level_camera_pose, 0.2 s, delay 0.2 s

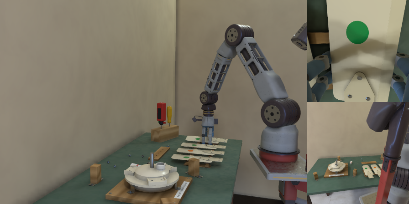R 309 444 1687, 0 100 0, 29 0 96, 77, tips 18 -43 148, 18 50 147, -18 49 147, -18 -44 147. Base. Camera 1264, 0 13 99, 100 0 0
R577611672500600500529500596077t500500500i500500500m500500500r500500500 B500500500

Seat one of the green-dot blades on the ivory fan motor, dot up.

R577610672500600500529500596062t500507500i500495500m500497500r500506500
